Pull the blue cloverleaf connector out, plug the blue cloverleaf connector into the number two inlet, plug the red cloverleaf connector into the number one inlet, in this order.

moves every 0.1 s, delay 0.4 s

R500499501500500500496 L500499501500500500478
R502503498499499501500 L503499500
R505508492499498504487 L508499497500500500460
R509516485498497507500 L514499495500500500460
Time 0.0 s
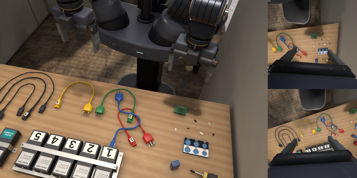C551 R458614386500600500591500458110e438538460 L545628367500600500591500458110e576535430

R513523477498496510489 L519500492500500500460
R515529472497495512500 L518500493500500500460
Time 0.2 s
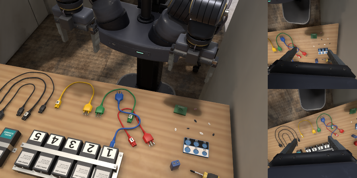C551 R458614385500600500591500458110e438538460 L545628367500600500591500458110e576535430

R517531469496494513490 L514499494500500500460
R518532467496493514500 L508499498500500500469
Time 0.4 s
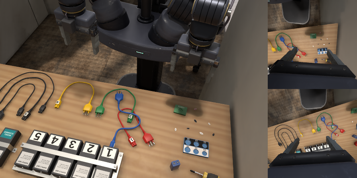C551 R459616383497600499591503460097e439539458 L547628366500600500591500458099e576535430

R518532467496493514489 L503499500
R518533467496494515500
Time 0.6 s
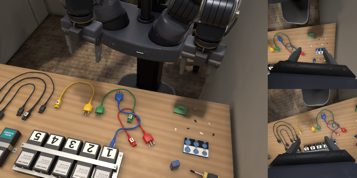C551 R462622378489599498592509462086e442541452 L551628364500600500591500458071e577535430

R518533467496494515490
R518533466495493514500
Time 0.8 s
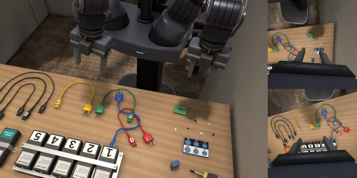C551 R465628371480598494593517466076e448544445 L554628363500600500591501458043e577535429

R518533466495493514489
R517533466496493514500
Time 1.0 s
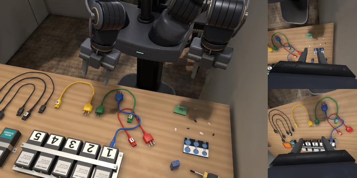C551 R469635364470595491592526470065e455548437 L554628363500600500591501458033e577535429

R518533466496493515494
R517533467496493514500
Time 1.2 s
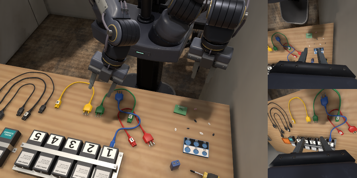C551 R473642357461591488590535473055e463554430 L554628362500600500591501458033e577535429

R516534468496494513496
R511533472496495510500
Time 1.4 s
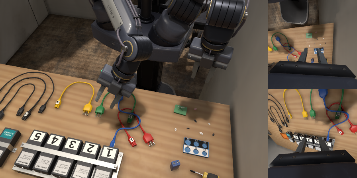C551 R477649350453586483587543476044e472562425 L554628363500600500591500458033e577535429

R506531478497497507500
R502526484
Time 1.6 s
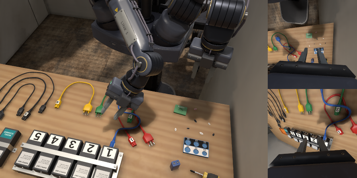C551 R481656343445581478583552480038e480571420 L554628362500600500591500458033e577535429

R499519490499499501500
R498511495
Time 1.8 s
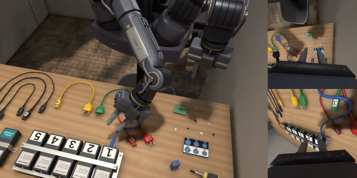C551 R484663336439575475579558482034e487583416 L554628362500600500591500458033e577535429

R499505498
hold
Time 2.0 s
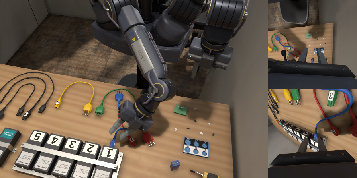C551 R485670332436572472577561482034e491594414 L554628363500600500591500458033e577535430

hold
hold
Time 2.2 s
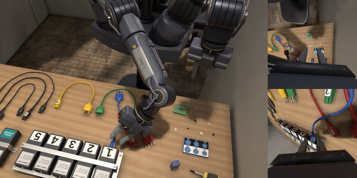C551 R485673330436572472577562482034e492601413 L554628363500600500591501458033e577535430

hold
R500498502
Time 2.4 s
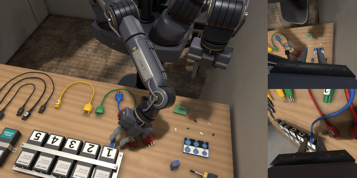C551 R485674329436571472577562482034e492603412 L554628363500600500591501458033e577535430

R499498503 L499499503
hold
R499498502 L499498502
hold
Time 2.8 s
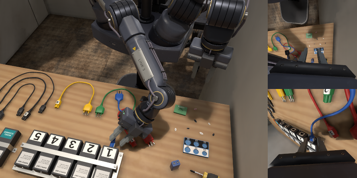C551 R485674329436572472577562482034e492603412 L554628363500600500591501458033e577535429

hold
R496505500500500500496
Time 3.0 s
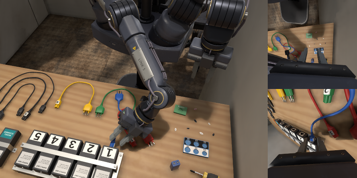C551 R485674329436572472577561482034e492602412 L554628363500600501591501458033e577535430

R491509498500500500495
R489511497
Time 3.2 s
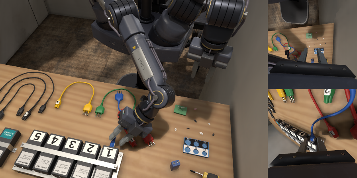C551 R485674330436571471577561482034e492602412 L554628363500600500591501458033e577535430

R491509497
R494506499
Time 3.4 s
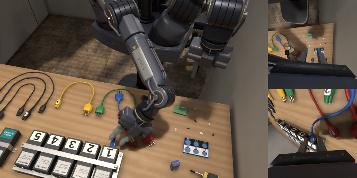C551 R485674330436572472577561482034e492602412 L554628363500600500591501458033e577535430

hold
hold
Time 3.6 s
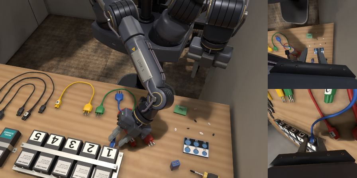C551 R483676329436572472577562482034e491603412 L554628363500600500591501458033e577535430

R500499501500500500472
hold
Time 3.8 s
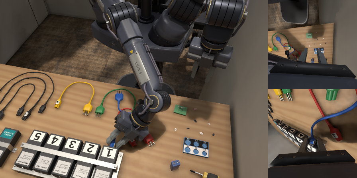C551 R482678328436572472577561482028e490605411 L554628363500600500591501458033e577535430

hold
hold
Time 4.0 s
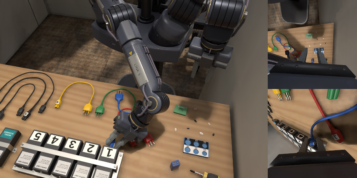C551 R481679328436572472577562482029e490606411 L554628363500600500591501458033e577535430

R500499502
R501499507
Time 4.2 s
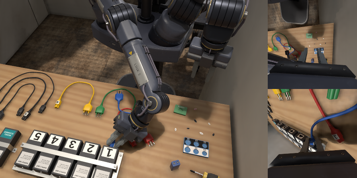C551 R481679328436571472577562482019e490606411 L554628363500600500591501458033e577535430

R502499513
R503499520500500497500
R503498523499500494500
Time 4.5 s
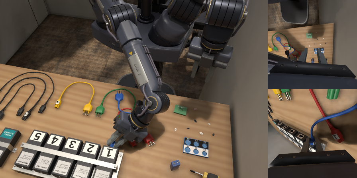C551 R481679328436571472577562482018e490606411 L554628363500600500591501458033e577535430

R499497515498500488500
R495497506497501483500
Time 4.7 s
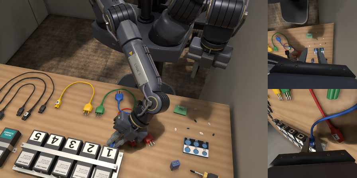C551 R481679328436571471577561482018e490605411 L554628363500600501591501458033e577535430

R492498502496501481500e465470500
R493498502495500481500
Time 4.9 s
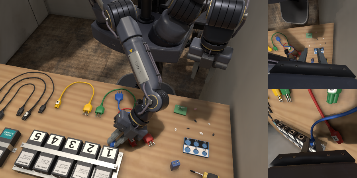C551 R482679331437572471578560482018e490600412 L554628362500600501591501458033e577535430

R494497502495500480500
R494496502496500480500
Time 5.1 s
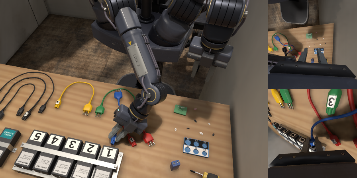C551 R482678334442576469582555482018e488592413 L554628363500600500591501458033e577535430

R493496502496500481500
R493497502496500480500
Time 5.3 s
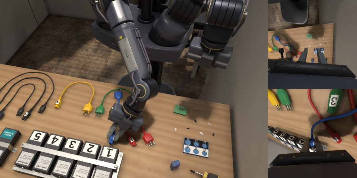C551 R480678334453582468588543479018e481586413 L554628363500600501591501458033e577535430

R493498502495500480500
R494498502495499480500 L499500501
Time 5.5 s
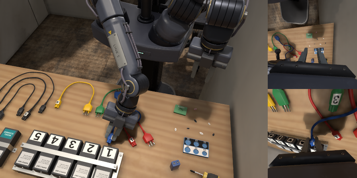C551 R479678335465587464593529478018e474580414 L554628363500600501591501458033e577535430

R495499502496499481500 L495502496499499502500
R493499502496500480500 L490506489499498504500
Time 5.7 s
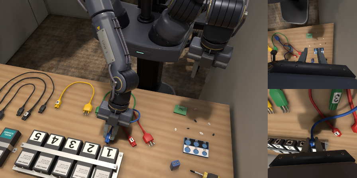C551 R478677335477589462596516478018e467577414 L554628363500600501591501458033e577535430

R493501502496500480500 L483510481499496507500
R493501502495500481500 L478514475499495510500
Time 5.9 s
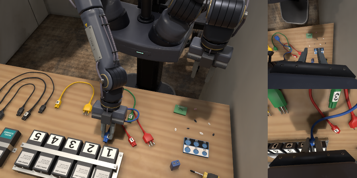C551 R476677335489591459597501477018e459574415 L554628363500600501591501458033e577535430

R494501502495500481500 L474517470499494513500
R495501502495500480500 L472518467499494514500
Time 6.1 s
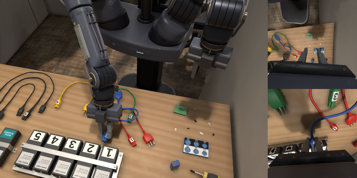C551 R476677335502590456597487478018e450574416 L553628362499600500591501458033e576535429

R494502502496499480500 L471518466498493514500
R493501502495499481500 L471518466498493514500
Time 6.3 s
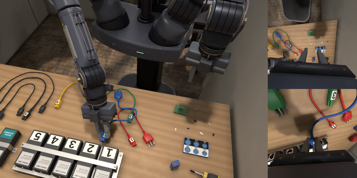C551 R474677335514587454594473478018e440575417 L550631358494600500592505461033e575536425

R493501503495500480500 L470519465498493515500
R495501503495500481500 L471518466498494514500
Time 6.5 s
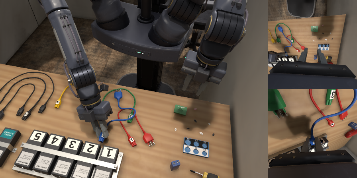C551 R473677335526583451589460479018e430579419 L545634352485599499593513465033e573538418

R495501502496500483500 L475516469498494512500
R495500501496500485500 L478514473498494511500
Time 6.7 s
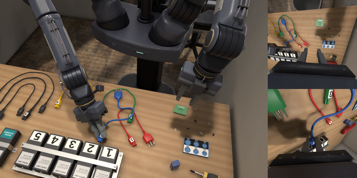C551 R472678335537577448583447481018e419587422 L539638345476597497592522469033e572540411

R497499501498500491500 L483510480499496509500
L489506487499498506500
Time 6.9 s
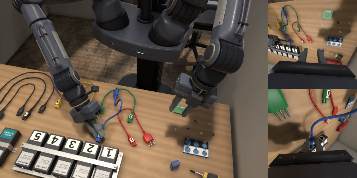C551 R470678336547570446575436483018e408597426 L533642337466594495591531473033e571544404

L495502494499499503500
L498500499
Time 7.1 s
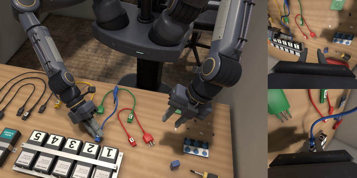C551 R469678336555562444566427484018e401608430 L528646330459591493589539476033e570549397

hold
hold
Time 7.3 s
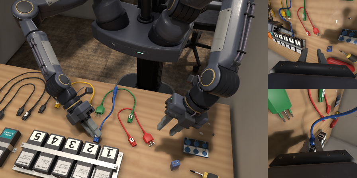C551 R468679336560556443560421486018e398616433 L524649326453588491587544479033e570552393

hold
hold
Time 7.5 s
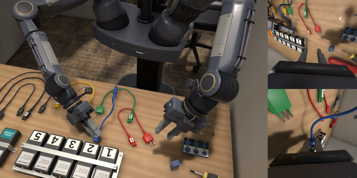C551 R469678336560556443560421486018e398616433 L523649324451587490586547480033e571553392

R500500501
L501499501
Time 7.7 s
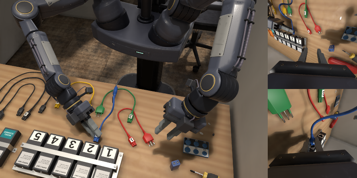C551 R469678336560556443560421486018e398616433 L522649324451586490586547480033e571553392

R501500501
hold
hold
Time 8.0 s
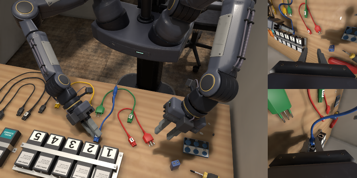C551 R469678336560556443560421486018e398616433 L522649324451586490586547480033e571553392

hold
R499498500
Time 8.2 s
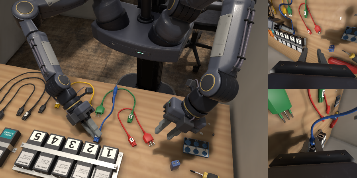C551 R469679336560556443560421486018e398616433 L523649324451586490586547480033e571553392

R498498498
R497498497500499500500
R497498496
R497498496
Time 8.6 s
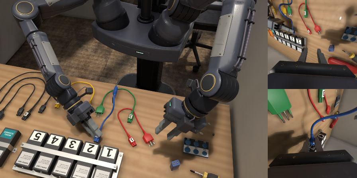C551 R469679336560556443560421486018e398616433 L523649324451586490586547480033e571553392

R498499496500500501500
R498499495
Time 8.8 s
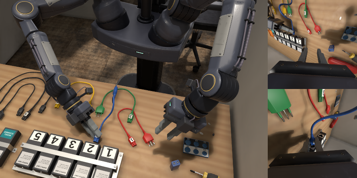C551 R468678335560556443560421486018e398616433 L523649324451586490586547480033e571553392

R499499495
R499499494
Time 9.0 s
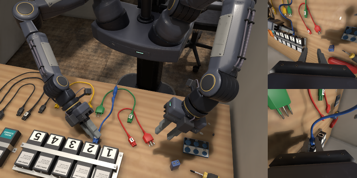C551 R468678334560556444560422486018e399617433 L523649324451586490586547480033e571553392

R499499494
R499499493
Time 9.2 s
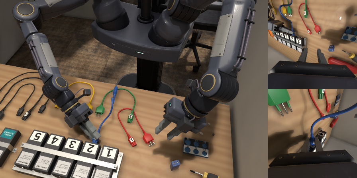C551 R467678333560557444561422486018e399617432 L523649324451586490586547480033e571553392

R498499492
R498499491
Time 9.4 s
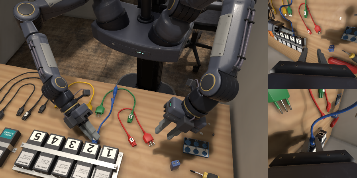C551 R467678332560557444561422486018e400617432 L523649324451586490586547480033e571553392

R498499489
R497499487
